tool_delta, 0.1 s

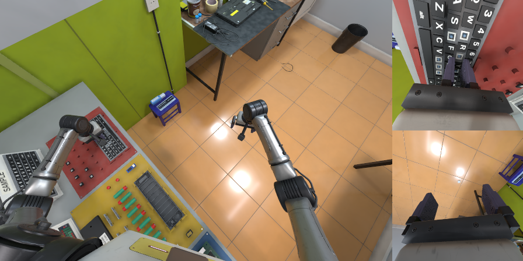R 239 713 300, 0 100 0, -97 0 26, 94. L -505 747 252, 0 100 0, -72 0 -70, 15. Camera 772, 0 93 36, 100 0 0

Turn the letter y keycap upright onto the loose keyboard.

R500500500 L500500502501499500515
